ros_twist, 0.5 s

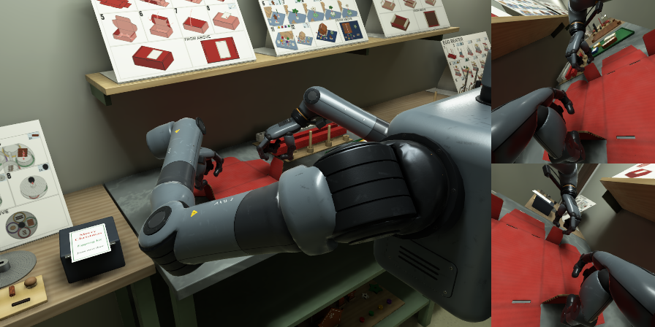R 681 -104 68, 8 15 -99, 50 85 17, 19, tips 19 24 105, 26 74 109, 6 44 75, -13 40 67. L 683 124 68, 10 -15 -98, -50 85 -18, 19, tips 19 -24 105, 26 -74 109, 6 -44 75, -13 -40 67. Base. Camera -172 525 555, 77 -47 -42, -54 -84 -5

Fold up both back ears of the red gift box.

right_twist: {linear: {x: 0.013, y: 0.084, z: -0.026}, angular: {x: -0.03, y: 0.02, z: -0.57}}
right_gripper: {position: 0.024}
right_thumb: {thumb_x: -0.004, thumb_y: -0.010, thumb_z: 0.004}
right_index: {index_x: 0.000, index_y: 0.000, index_z: 0.000}
right_middle: {middle_x: 0.000, middle_y: 0.000, middle_z: 0.000}
right_ring: {ring_x: 0.000, ring_y: 0.000, ring_z: 0.000}
left_twist: {linear: {x: 0.014, y: -0.084, z: -0.027}, angular: {x: 0.03, y: 0.03, z: 0.59}}
left_gripper: {position: 0.025}
left_thumb: {thumb_x: -0.001, thumb_y: 0.009, thumb_z: 0.003}
left_index: {index_x: 0.000, index_y: 0.000, index_z: 0.000}
left_middle: {middle_x: 0.000, middle_y: 0.000, middle_z: 0.000}
left_ring: {ring_x: 0.000, ring_y: 0.000, ring_z: 0.000}
cmd_vel: {linear: {x: 0.001, y: 0.000}, angular: {z: 0.000}}
